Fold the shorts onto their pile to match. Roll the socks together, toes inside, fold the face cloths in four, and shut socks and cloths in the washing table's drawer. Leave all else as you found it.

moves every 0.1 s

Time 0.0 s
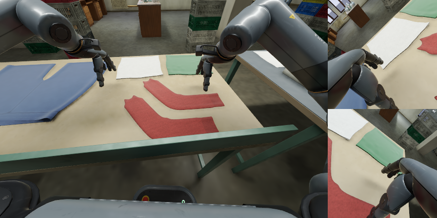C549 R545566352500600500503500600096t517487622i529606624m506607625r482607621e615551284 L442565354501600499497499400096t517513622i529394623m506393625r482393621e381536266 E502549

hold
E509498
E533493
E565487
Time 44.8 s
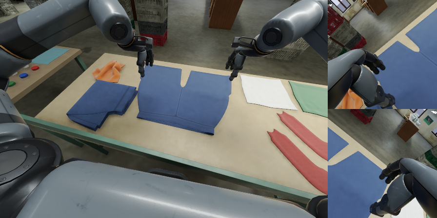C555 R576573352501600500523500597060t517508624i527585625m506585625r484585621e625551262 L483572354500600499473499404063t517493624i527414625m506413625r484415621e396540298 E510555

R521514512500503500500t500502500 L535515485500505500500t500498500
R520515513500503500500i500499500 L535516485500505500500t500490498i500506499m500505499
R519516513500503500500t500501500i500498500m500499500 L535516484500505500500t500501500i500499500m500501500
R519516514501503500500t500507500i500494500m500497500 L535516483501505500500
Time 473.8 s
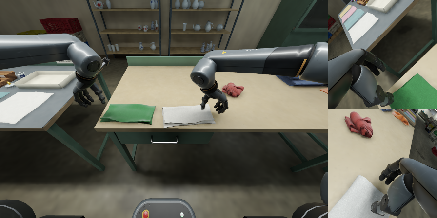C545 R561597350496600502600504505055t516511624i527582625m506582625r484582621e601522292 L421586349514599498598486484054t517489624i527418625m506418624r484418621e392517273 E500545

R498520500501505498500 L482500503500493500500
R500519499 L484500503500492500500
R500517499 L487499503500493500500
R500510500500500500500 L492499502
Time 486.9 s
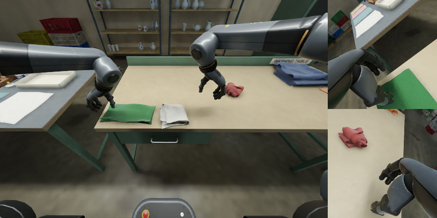C545 R560580363488598513597514481055t517511624i527582625m506582625r484582621e592514294 L429596351504600503600496494054t517489624i527418625m506418624r484418621e399517283 E500545

R540500513502508501500 L503508500
R538500513503508501500 L502509500
R537500514503508501500e508502495 L502509500
R536500514502508501500 L502509499
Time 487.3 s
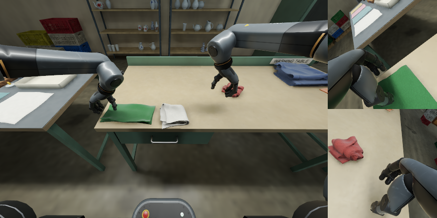C545 R577580369488598518594517470055t517511624i527582625m506582625r484582621e598516291 L430600351504600503600496495054t517489624i527418625m506418624r484418621e400518285 E500545

R534500513503508501500 L501509500
R533502512503508501500 L501509500
R532502512502507501500 L501509500
R529502512502506501500 L501509500
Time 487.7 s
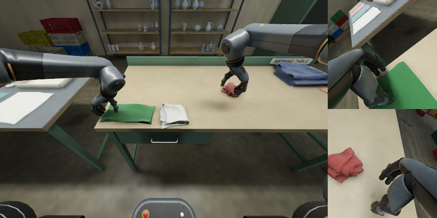C545 R592581375488597522590520460055t517511624i527582625m506582625r484582621e600518291 L431605351504600503600496495054t517489624i527418625m506418624r484418621e401520286 E500545

R525502511502506500500 L500508500
R515501507 L500505500
R505500502501501500500
hold
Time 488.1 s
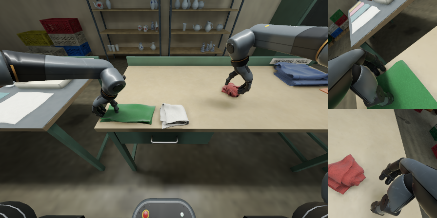C545 R597582377489596524588521457055t517511624i527582625m506582625r484582621e600520292 L431606351505600504600496495054t516488623i527418625m506418624r484418621e401521287 E500545

hold
Lt500497500i500503500m500503500r500503500
L501502499500500499500t500495500i500505500m500505500r500505500
L502502499
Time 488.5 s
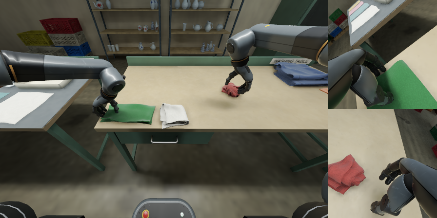C545 R597581377489596525588521457055t517511624i527582625m506582625r484582621e600520292 L431606351506600504600494495048t517486623i526421625m506421624r485421621e401521287 E500545

L502502500499500499500t500495500i500505500m500505500r500505500
L502502500499500499500i499506500m500505500r500505500
L502502500500500499500t500496500i499506500m500505500r500505500
L502502499500500498500t500496500i499506499m500505500r500505500
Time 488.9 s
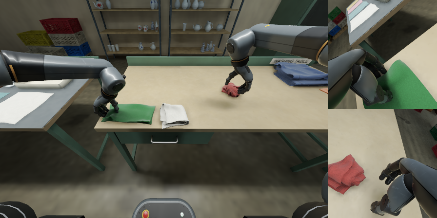C545 R597581377489596525588521457055t517511624i527582625m506582625r484582621e600520292 L432606351507600503600493495040t516483623i526427625m506426624r485426621e401521287 E500545

L502502499t501496500i499506499m500504500r500505500
L502502499500500499500t500496500i499506500m500504500r500505500
L503502500500500498500t500496500m500504500r500505500
L503502500t500496500i500504500m500504500r500505500
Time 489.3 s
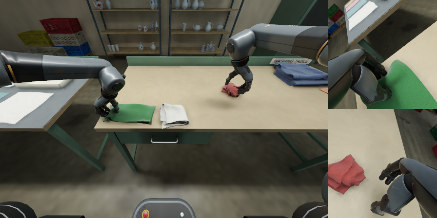C545 R597581377489596525588521457055t517511624i527582625m506582625r484582621e600520292 L434606351511599503599490495028t516478623i525434625m506432624r486433621e400521286 E500545

L502502500499500499500t500496501i499505500m500504501r500505500
L502502500499500498500t500496500i499505500m500504500r500505500
L502502499t500495500i500505500m500504500r500505500
L502502499500500498500t500495500i499506500m500505500r500505500
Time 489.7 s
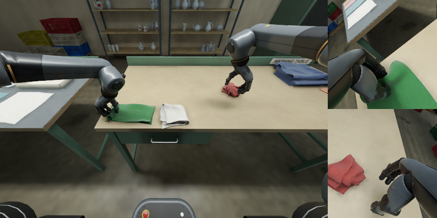C545 R597581377489596525588521457055t517511624i527582625m506582625r484582621e600520292 L435606350513599503599488495019t517474624i525439625m506437624r486439621e400521286 E500545

L502502499t500495500i499506500r500506500
L502502499500500498500t500495500i499507500m500505500r501506500
L503502500t500494500i499507499m500505500r501506500
Lt500494500i499508499m500505500r501506500
